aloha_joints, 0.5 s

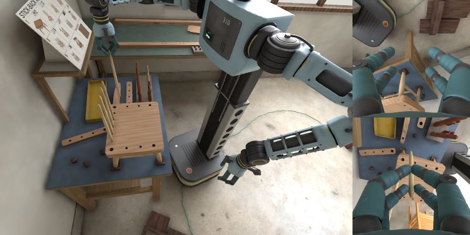R joints 77 55 -71 95 -96 99 39, 501 -278 1126, -1 0 -100, -100 1 1, 0, tips 19 -6 130, 19 7 130, -19 11 131, -19 -11 131. L joints 86 110 -146 124 -128 32 73, 198 380 864, 15 -15 -98, 71 71 0, 50, tips 19 33 131, 19 -33 131, -19 -33 131, -19 33 131. Torso joints 845. Base. Camera 580 531 1595, -33 -54 -77, -90 43 9
[1.509, 1.926, -2.555, 2.165, -2.228, 0.554, 1.276, 0.44, 0.019, 0.033, 0.131, 0.019, -0.033, 0.131, -0.019, -0.033, 0.131, -0.019, 0.033, 0.131, 1.351, 0.952, -1.242, 1.656, -1.681, 1.735, 0.680, 0.00, 0.019, -0.006, 0.130, 0.019, 0.007, 0.130, -0.019, 0.011, 0.131, -0.019, -0.011, 0.131, 0.845, 0.000, 0.000, 0.000]

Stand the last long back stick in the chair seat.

[1.508, 1.928, -2.555, 2.166, -2.228, 0.553, 1.275, 0.44, 0.019, 0.033, 0.131, 0.019, -0.033, 0.131, -0.019, -0.033, 0.131, -0.019, 0.033, 0.131, 1.404, 0.627, -1.274, 1.381, -1.743, 1.736, 0.725, 0.00, 0.019, -0.005, 0.130, 0.019, 0.004, 0.129, -0.019, 0.007, 0.129, -0.019, -0.007, 0.129, 0.845, 0.000, 0.000, 0.000]
